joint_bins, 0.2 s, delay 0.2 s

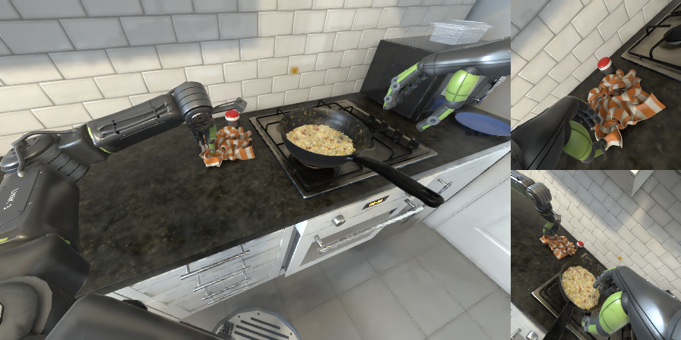R joints 106 55 -70 99 103 -73 4, 492 -178 1186, 13 13 -98, 68 71 18, 55, tips 15 12 124, 21 81 125, 4 82 125, -12 82 121, -27 84 109. L joints 82 54 -71 110 52 -98 79, 521 280 994, 1 1 -100, -86 -51 -2, 30, tips 15 -24 124, 21 -69 125, 4 -70 125, -12 -70 122, -28 -72 109. Torso joints 384. Base. Head 15 45. Camera 101 21 1355, 68 18 -71, 26 -97 0

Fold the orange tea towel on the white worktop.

128 128 128 128 128 128 128 145 128 128 128 128 128 128 128 128 128 128 128 128 128 128 128 123 129 126 129 124 132 130 57 128 127 128 128 129 128 128 128 128 128 128 128 128 128 128 128 128 128 128 128 128
